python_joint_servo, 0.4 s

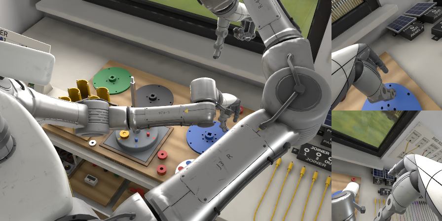R joints 102 26 -65 71 -114 88 -115, 678 97 473, 0 0 -100, 100 0 0, 71, tips 9 -10 133, 17 108 136, 7 47 81, -11 43 72. L joints 38 16 -34 75 9 -67 57, 766 135 76, 4 -15 -99, -98 -21 -1, 26, tips 14 -21 134, 16 -80 135, 6 -46 79, -11 -44 71. Torso joints 827. Camera 39 -471 1086, 42 56 -72, 80 -60 0
right.servo_j([1.772, 0.453, -1.126, 1.246, -1.995, 1.541, -2.008])
right.gripper.move(0.071)
right.move_thumb(0.009, -0.010, 0.133)
right.move_index(0.017, 0.108, 0.136)
right.move_middle(0.007, 0.047, 0.081)
right.move_ring(-0.011, 0.043, 0.072)
left.servo_j([0.655, 0.275, -0.592, 1.308, 0.153, -1.166, 0.987])
left.gripper.move(0.026)
left.move_thumb(0.014, -0.021, 0.134)
left.move_index(0.016, -0.080, 0.135)
left.move_middle(0.006, -0.046, 0.079)
left.move_ring(-0.011, -0.044, 0.071)
torso.move(0.827)

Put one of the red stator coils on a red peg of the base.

right.servo_j([1.772, 0.454, -1.126, 1.247, -1.995, 1.542, -2.008])
right.gripper.move(0.072)
right.move_index(0.017, 0.112, 0.134)
right.move_middle(0.006, 0.047, 0.081)
right.move_ring(-0.010, 0.043, 0.072)
left.servo_j([0.852, 0.203, -0.510, 0.838, 0.080, -0.987, 1.200])
left.move_thumb(0.013, -0.021, 0.134)
left.move_index(0.016, -0.081, 0.135)
left.move_middle(0.006, -0.047, 0.080)
